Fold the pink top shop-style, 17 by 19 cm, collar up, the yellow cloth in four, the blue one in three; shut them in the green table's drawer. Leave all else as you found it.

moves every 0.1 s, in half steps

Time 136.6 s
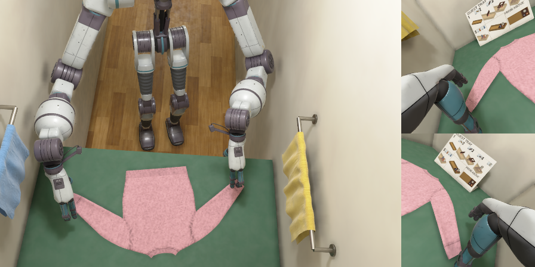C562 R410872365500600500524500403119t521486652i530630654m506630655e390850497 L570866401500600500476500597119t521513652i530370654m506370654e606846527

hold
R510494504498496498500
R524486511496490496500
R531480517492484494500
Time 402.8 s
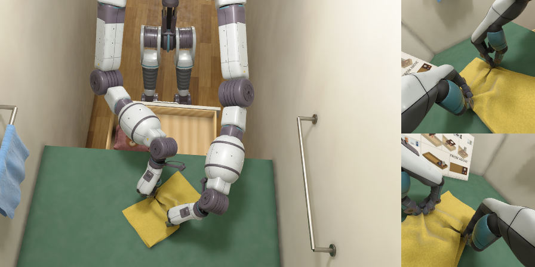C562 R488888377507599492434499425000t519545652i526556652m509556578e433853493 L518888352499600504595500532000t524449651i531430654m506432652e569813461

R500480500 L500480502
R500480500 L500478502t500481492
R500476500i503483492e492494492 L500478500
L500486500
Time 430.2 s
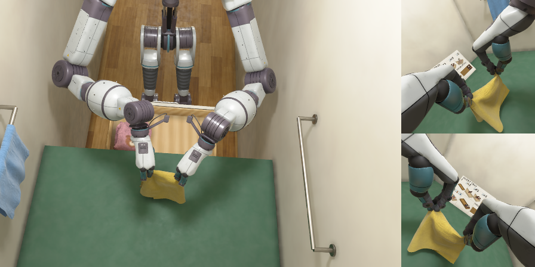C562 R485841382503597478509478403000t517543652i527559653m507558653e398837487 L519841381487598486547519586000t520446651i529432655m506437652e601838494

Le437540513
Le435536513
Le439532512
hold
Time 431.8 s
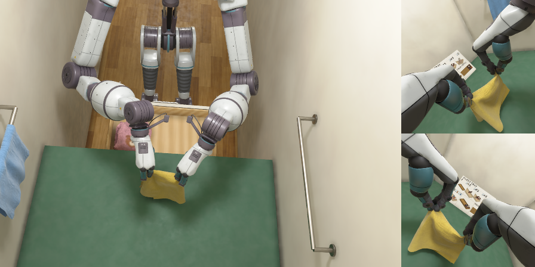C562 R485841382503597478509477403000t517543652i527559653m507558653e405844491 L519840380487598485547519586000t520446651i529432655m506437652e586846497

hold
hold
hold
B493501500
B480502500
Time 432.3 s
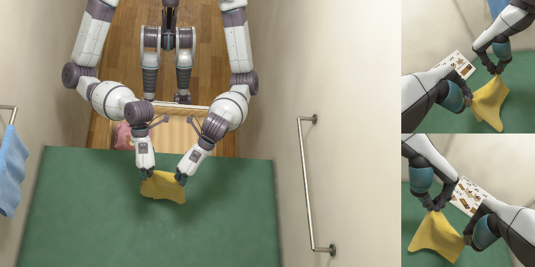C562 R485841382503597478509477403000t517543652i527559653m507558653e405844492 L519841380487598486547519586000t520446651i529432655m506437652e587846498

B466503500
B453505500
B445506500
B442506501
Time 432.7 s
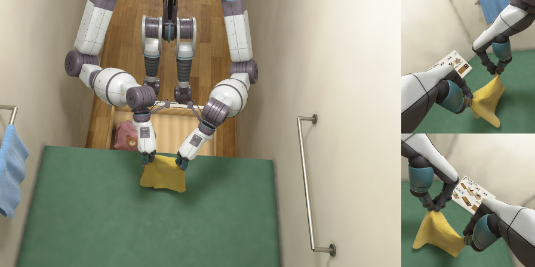C562 R485841397503598478509478403000t517543652i527559653m507558653e406844510 L519841396487598486547519586000t520446651i529432655m506437652e587846517

B444506501
B450505500
B460504500
B473503500
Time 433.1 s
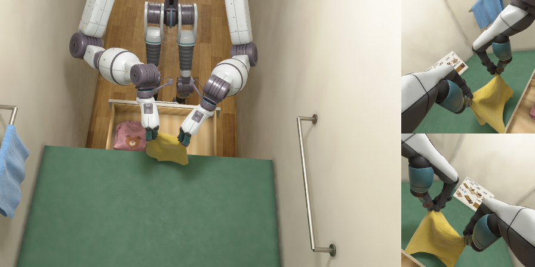C562 R487840424503597477509477403000t517543652i527559653m507558653e407844532 L521840423487598485547519586000t520446651i529432655m506437652e588846539

B488501500
hold
hold
hold
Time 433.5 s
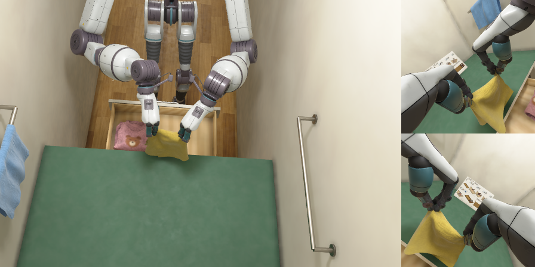C562 R487841427503597477509477403000t517543652i527559653m507558653e407844536 L521840426487598485547519586000t520446651i529432655m506437652e588846542

hold
hold
hold
hold
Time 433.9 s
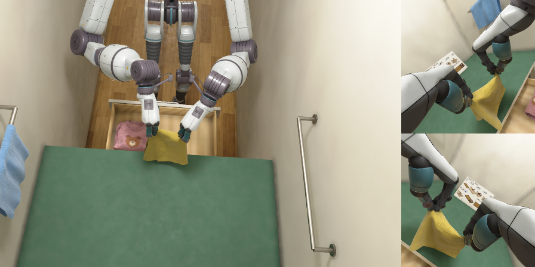C562 R487841426503597477509477403000t517543652i527559653m507558653e407844535 L521840425487598485547519586000t520446651i529432655m506437652e588846542

hold
hold
hold
hold
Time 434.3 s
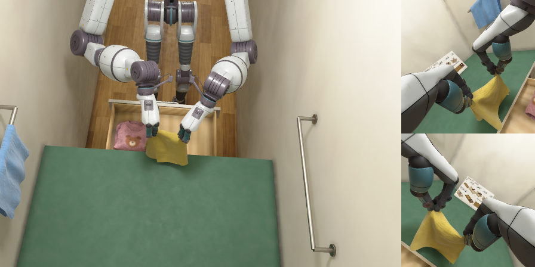C562 R487841426503597478509477403000t517543652i527559653m507558653e407844535 L521841425487598486547519586000t520446651i529432655m506437652e588846542

hold
hold
hold
hold
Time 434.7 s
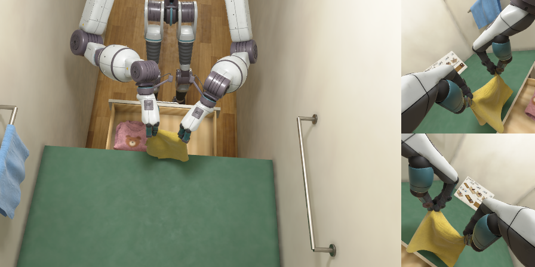C562 R487841426503597478509477403000t517543652i527559653m507558653e407844535 L521841425487598486547519586000t520446651i529432655m506437652e588846542

hold
hold
hold
hold
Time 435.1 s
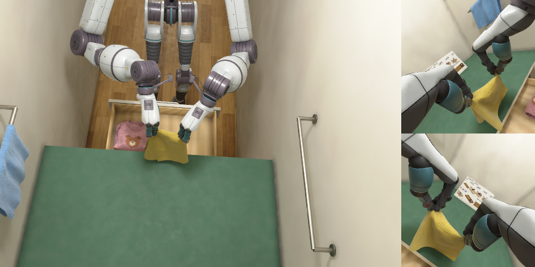C562 R487841426503597478509477403000t517543652i527559653m507558653e407844535 L521840425487598485547519586000t520446651i529432655m506437652e588846542

hold
hold
hold
hold
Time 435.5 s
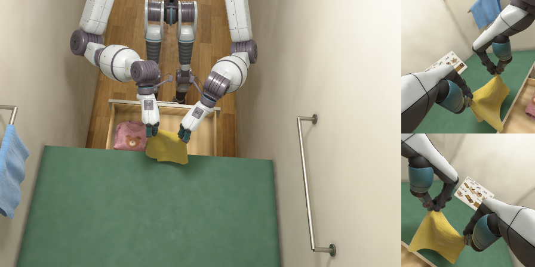C562 R487841426503597478509477403000t517543652i527559653m507558653e407844535 L521841425487598486547519586000t520446651i529432655m506437652e588846542

hold
hold
hold
hold
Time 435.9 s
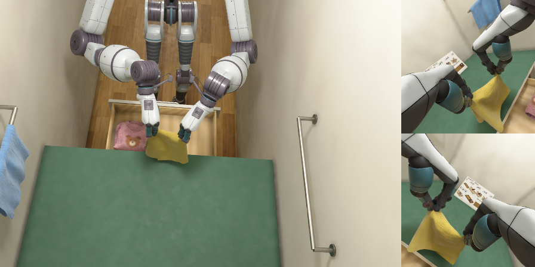C562 R487841426503597478509477403000t517543652i527559653m507558653e407844535 L521841425487598486547519586000t520446651i529432655m506437652e588846542

hold
hold
hold
hold
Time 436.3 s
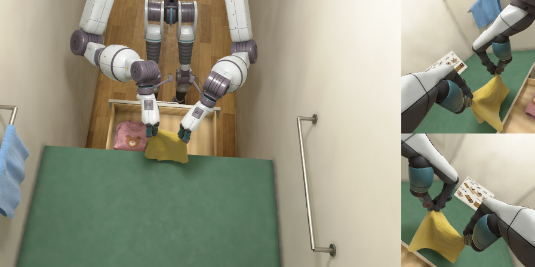C562 R487841426503597478509477403000t517543652i527559653m507558653e407844535 L521841425487598486547519586000t520446651i529432655m506437652e588846542

hold
hold
hold
hold
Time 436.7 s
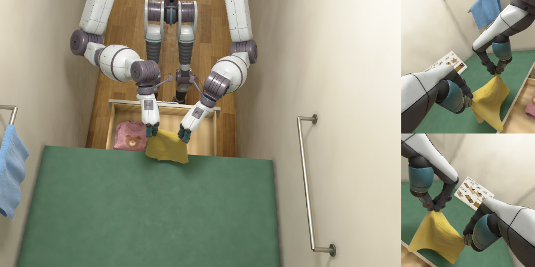C562 R487841426503597478509477403000t517543652i527559653m507558653e407844535 L521841425487598486547519586000t520446651i529432655m506437652e588846542

hold
hold
hold
hold
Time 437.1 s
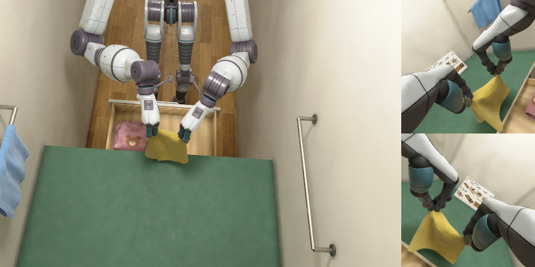C562 R487841426503597478509477403000t517543652i527559653m507558653e407844535 L521841425487598486547519586000t520446651i529432655m506437652e588846542

hold
hold
hold
hold
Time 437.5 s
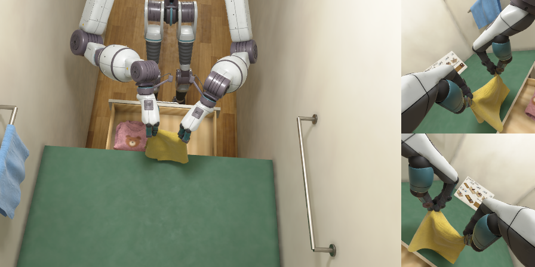C562 R487841426503597478509477403000t517543652i527559653m507558653e407844535 L521841425487598486547519586000t520446651i529432655m506437652e588846542

hold
hold
R500498510 L506498510
R499494522 L509494520
R501494528 L509494528
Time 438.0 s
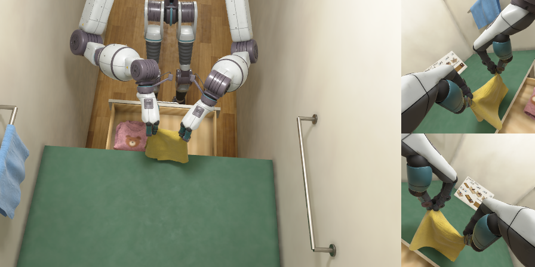C562 R487840428503597478509477403000t517543652i527559653m507558653e407844536 L522840427487598486547519586000t520446651i529432655m506437652e590847544

R503498530 L507498530
R507502532 L507502532
R507504536 L507504534500500500500
R508502540 L508502538
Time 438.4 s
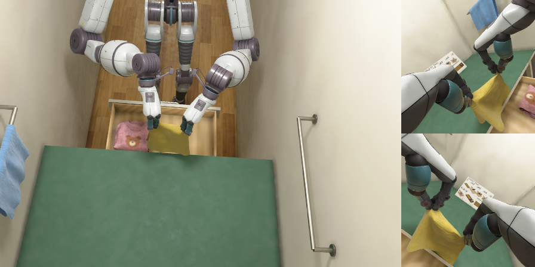C562 R488840435503597477509477403000t517543652i527559653m507558653e406846540 L523840434487598485547520586000t520446651i529432655m506437652e592849549

R508504544500500500500 L508504544
R510504548 L510502550
R510504552 L510504552
R510506554e493510524 L512506555
